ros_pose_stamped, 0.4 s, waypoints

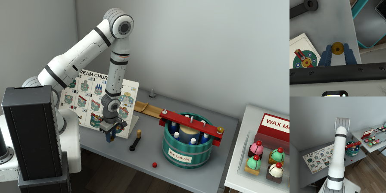R 166 -278 800, 0 0 -100, -66 75 0, 27. Base. Camera -898 -158 1852, 78 -20 -59, -21 -98 6
pose: {position: {x: 0.1664, y: -0.2778, z: 0.7998}, orientation: {x: -0.353, y: 0.936, z: -0.001, w: 0.001}}
gripper: {position: 0.0272}
base: {forward: 0.0000, left: 0.0000, turn_left: 0.000}

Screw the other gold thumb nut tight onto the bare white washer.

pose: {position: {x: 0.1647, y: -0.3925, z: 0.9183}, orientation: {x: -0.501, y: 0.866, z: -0.001, w: 0.002}}
gripper: {position: 0.0229}
